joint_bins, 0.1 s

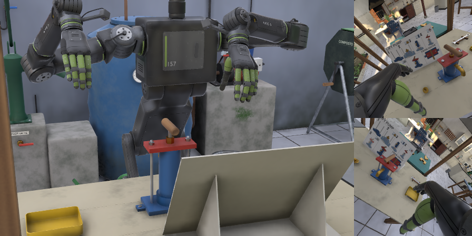R joints 41 73 2 112 76 -101 21, 410 -421 317, 0 0 -100, 100 0 0, 96, tips 15 -12 123, 21 106 124, 4 106 125, -13 107 122, -28 104 102. L joints 97 19 -79 93 66 -81 75, 537 -23 283, -1 -21 -98, -100 5 0, 96, tips 15 12 123, 21 -106 124, 4 -106 125, -13 -107 122, -28 -104 102. Torso joints 405. Base. Camera 1685 -619 612, -89 34 -30, 35 94 1

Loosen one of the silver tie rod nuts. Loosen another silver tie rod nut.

128 128 128 128 128 128 128 255 128 128 128 128 128 128 128 128 128 128 128 128 128 128 128 128 128 128 128 128 128 128 255 128 128 128 128 128 128 128 128 128 128 128 128 128 128 128 128 140 109 129
